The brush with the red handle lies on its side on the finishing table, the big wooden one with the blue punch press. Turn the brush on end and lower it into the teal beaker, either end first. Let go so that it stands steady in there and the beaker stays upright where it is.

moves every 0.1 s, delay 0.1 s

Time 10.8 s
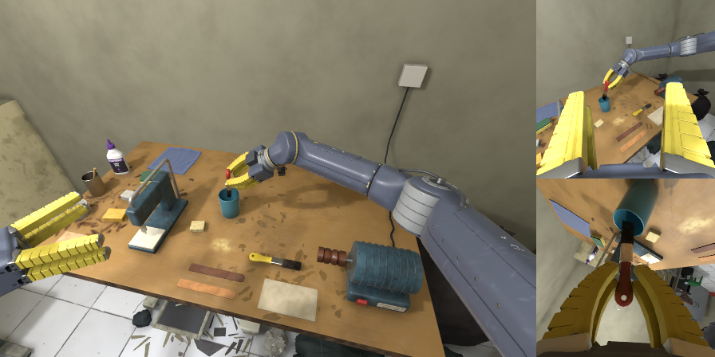C541 R467642408424563519504533406023e571595334 L421590324574507567568495427110e385655234

R498531506
R499529506
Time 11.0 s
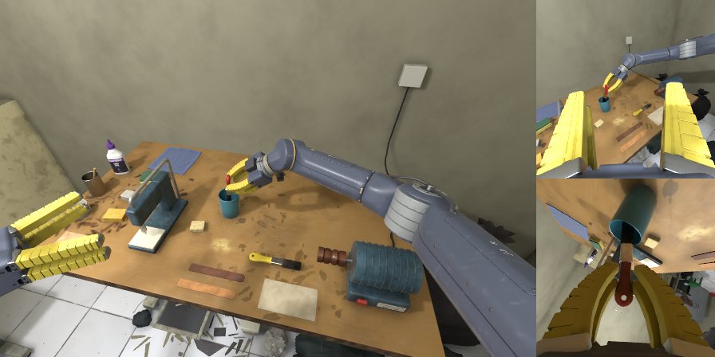C541 R466647409424563519504533406023e567598333 L421590324574507567568495427110e385655234

R498527505
R499522504
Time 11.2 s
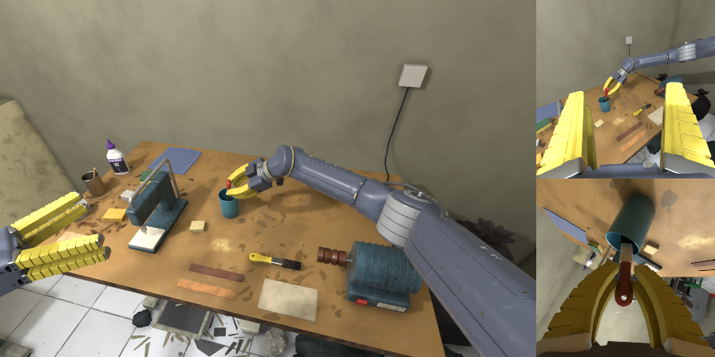C541 R466653410424562519504533406023e564601332 L421590324574507567568495427110e385655234

R499517503
R500511503
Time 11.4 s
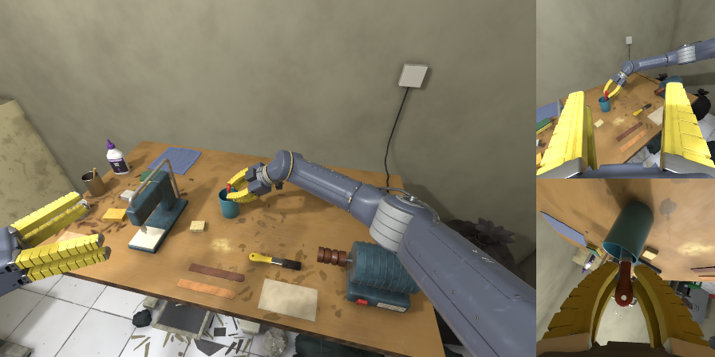C541 R466657411424563519504534406023e562603332 L421590324574507567568495427110e385655234

R499507501
hold
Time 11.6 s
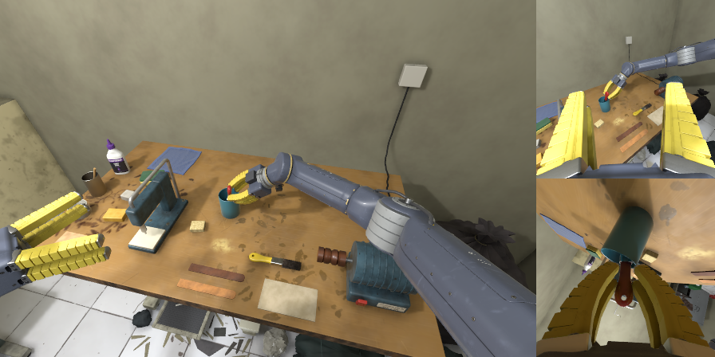C541 R466658411424562520503534406023e560604332 L421590324574507567568495427110e385655234

hold
R500502500500500500533
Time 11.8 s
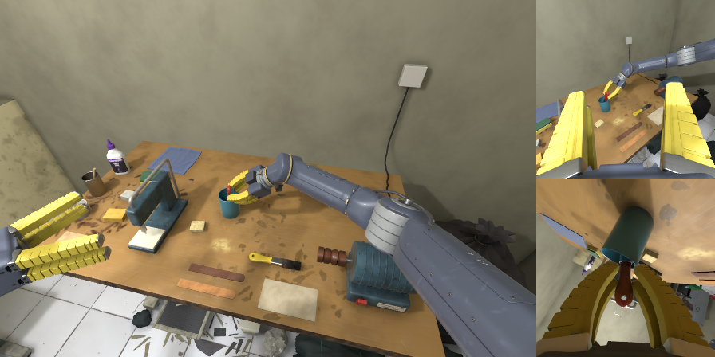C541 R466658411424562520503534406023e561604331 L421590324574507567568495427110e385655234

hold
hold
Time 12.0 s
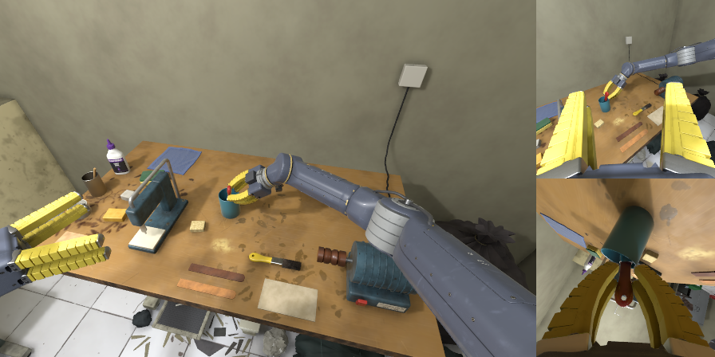C541 R466658411424562520503534406023e561604331 L420590324574507567568495427110e385655234

hold
hold
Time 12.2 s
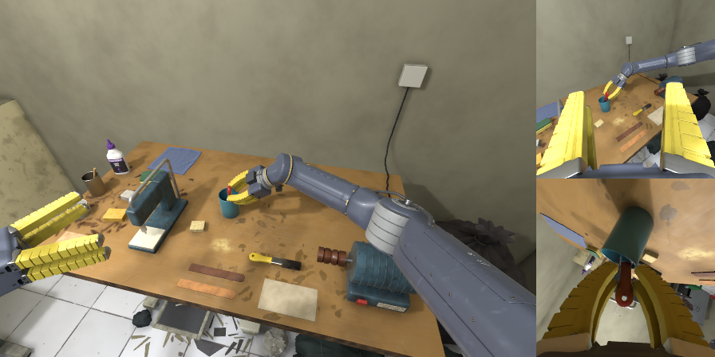C541 R466659411424562520503534406037e560604331 L420590324574507567568495427110e385655234

hold
hold
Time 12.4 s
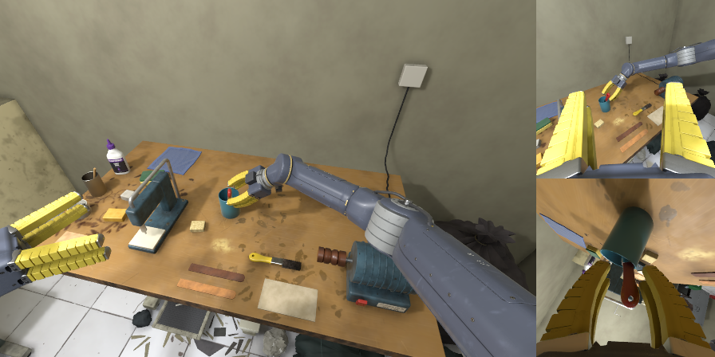C541 R466659411424562520503534406057e560604331 L421590324574507567568495427110e385655234

hold
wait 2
R504497500499500500527
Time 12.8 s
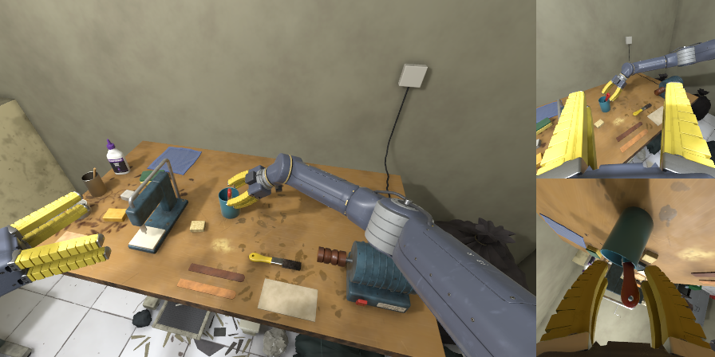C541 R466659411424562520503534406057e560604331 L421590324574507567568495427110e385655234

R509493499499500500540
R516489497
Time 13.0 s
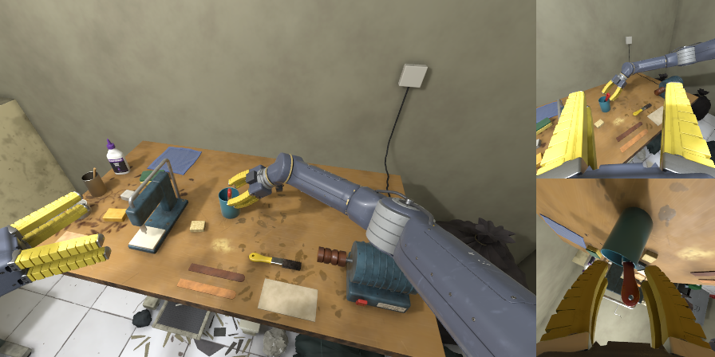C541 R467657411424562519503533406060e563603332 L421590324574507567568495427110e385655234

R522485494500500500540
R529480492500500500539
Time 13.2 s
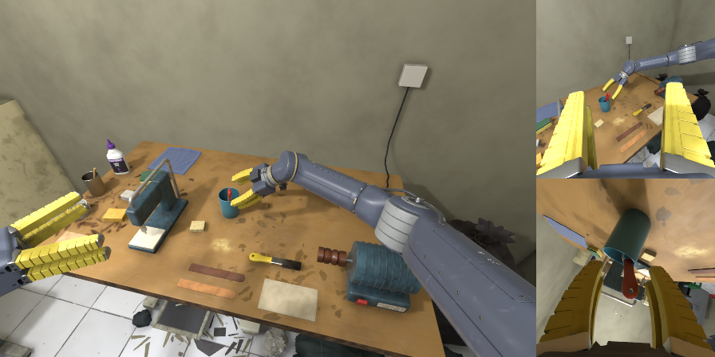C541 R472654410424563520503533406084e569602331 L420590324574507567568495427110e385655234

R534475491
R537470491
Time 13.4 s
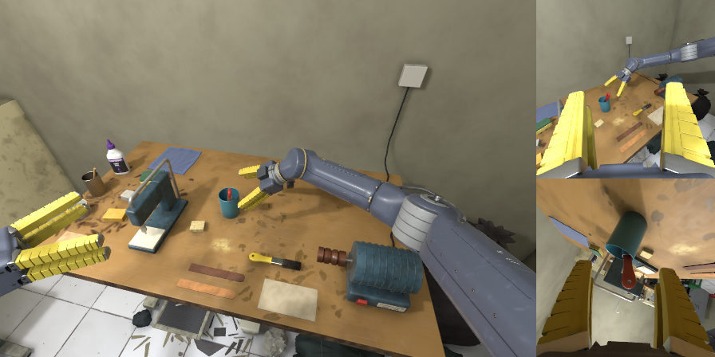C541 R479649408425563520503533406109e579600331 L420590324574507567568495427110e385655234

R538467490
R536468491
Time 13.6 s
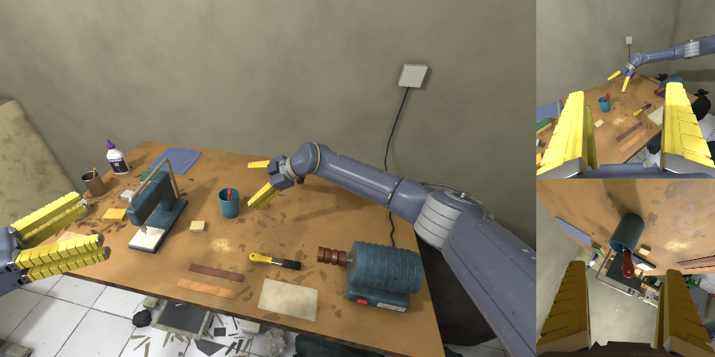C541 R487642406425563520503534406110e588596330 L420590324574507567568495427110e385655234

R531473492
R521481494
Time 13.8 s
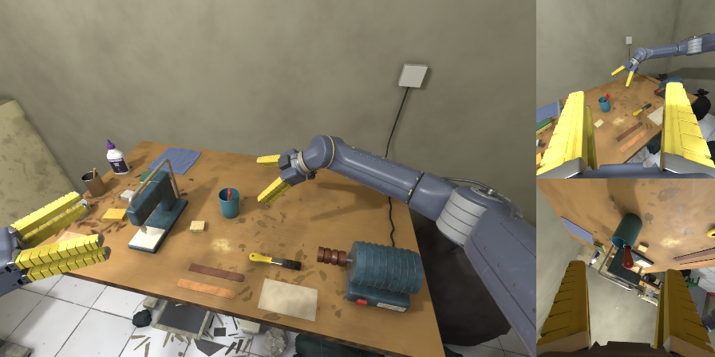C541 R494636404425563520503534406110e596593328 L420590324574507567568495426110e385655234

R513488497
R506494499
